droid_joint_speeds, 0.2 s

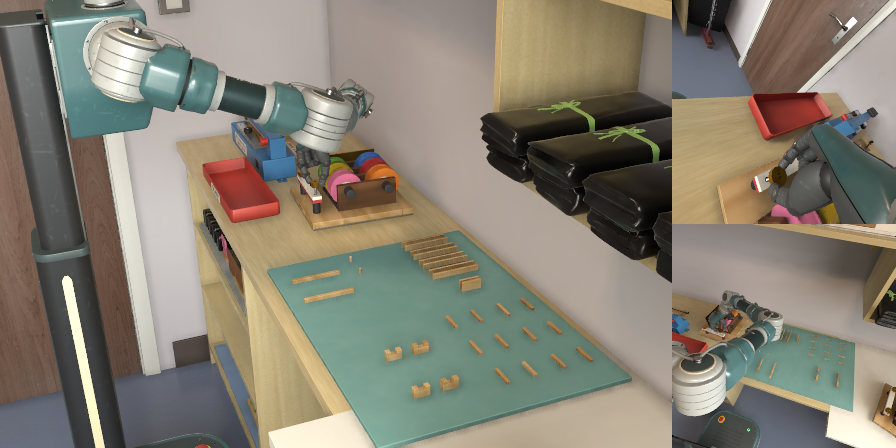R joints 67 8 -89 70 105 -66 -74, 466 150 102, 1 0 -100, -59 81 -1, 10, tips 16 29 124, 16 63 125, 7 45 62, -10 43 56, -22 42 51. Torso joints 771. Base. Camera -57 -1569 833, 28 86 -43, 94 -33 -4

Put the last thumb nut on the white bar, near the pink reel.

[-0.04, 0.02, 0.02, 0.00, 0.01, 0.02, -0.06, 1.00, 0.000, 0.000, 0.000, 0.000, 0.000, 0.000, 0.000, 0.000, 0.000, 0.000, 0.000, 0.000, 0.000, 0.000, 0.000, 0.000, 0.000, 0.000, 0.00]
